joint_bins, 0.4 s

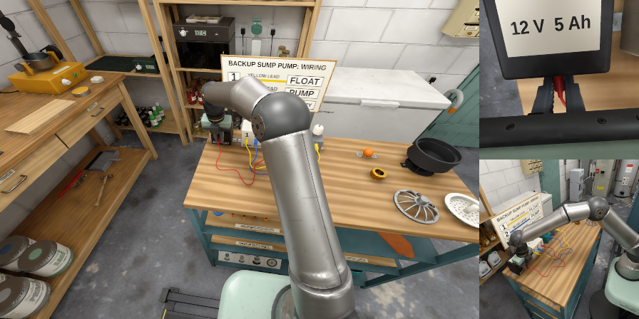R joints -26 40 10 74 -11 61 37, 591 323 57, 12 1 -99, 0 -100 -1, 13. Torso joints 470. Base. Camera 10 160 580, 67 9 -74, 13 -99 0

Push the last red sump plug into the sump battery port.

129 134 128 117 128 133 125 0 128 128 128 128
